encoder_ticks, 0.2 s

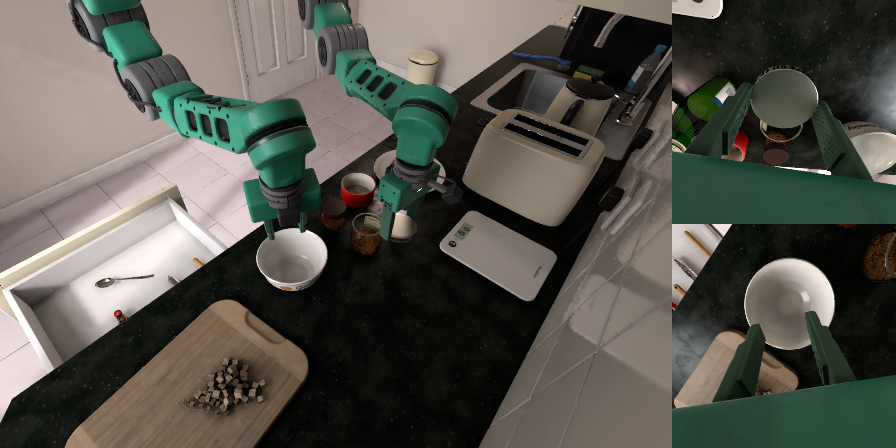R joints 4 -41 85 63 78 -161 100, 363 -233 301, -18 12 -98, 50 87 2, 47. L joints -30 12 48 42 135 127 158, 492 -49 266, 0 0 -100, -12 -99 0, 69. Torso joints 535. Base. Camera 706 -498 784, -44 52 -73, 75 67 2
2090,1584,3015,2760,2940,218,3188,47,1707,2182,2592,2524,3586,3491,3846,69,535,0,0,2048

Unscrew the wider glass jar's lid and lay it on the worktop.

2132,1451,2949,2953,2858,248,2916,18,1722,2251,2533,2466,3633,3411,3879,51,532,0,0,2048
